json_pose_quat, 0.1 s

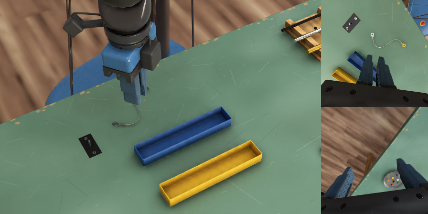R 646 -135 158, 0 0 -100, 0 100 0, 94. L 543 210 89, 0 3 -100, -99 15 1, 13. Camera 1109 429 733, -63 -20 -75, -27 96 -2
{"right": {"position": [0.646, -0.135, 0.158], "rotation": [0.000, 0.000, -1.000, 0.000], "gripper": 0.094}, "left": {"position": [0.543, 0.210, 0.089], "rotation": [0.008, -0.652, 0.758, 0.011], "gripper": 0.013}}

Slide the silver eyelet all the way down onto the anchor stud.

{"left": {"position": [0.548, 0.190, 0.075], "rotation": [0.009, -0.732, 0.681, 0.011]}}
